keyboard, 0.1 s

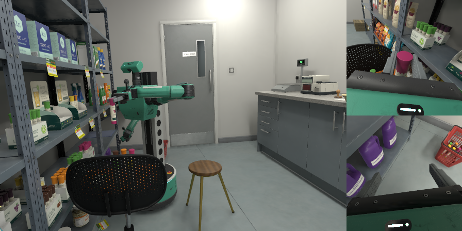R -555 637 2293, -34 56 75, 77 -29 57, 110. L -371 113 1311, -45 14 -88, -89 0 46, 33. Base. Camera 1170, -1 17 99, 100 5 0

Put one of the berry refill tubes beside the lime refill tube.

L> a22 r7 w6 x5
